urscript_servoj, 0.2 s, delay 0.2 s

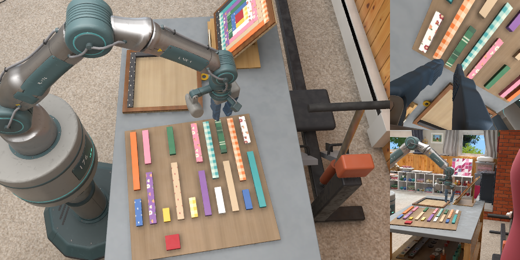R joints -18 43 86 -1 53 -107, 617 182 97, -4 -3 -100, -82 -58 5, 25. Torso joints 220. Base. Camera 693 -458 1163, -12 47 -88, 98 18 -4
servoj([-0.3076, 0.7562, 1.5021, -0.0195, 0.9225, -1.8658])
rq_move(183)
set_torso([0.220])
set_base([0.000, 0.000, 0.0000])

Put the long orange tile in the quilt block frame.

servoj([-0.1899, 0.8546, 1.3147, -0.0213, 1.0275, -1.7411])
set_base([0.000, 0.000, -0.0001])
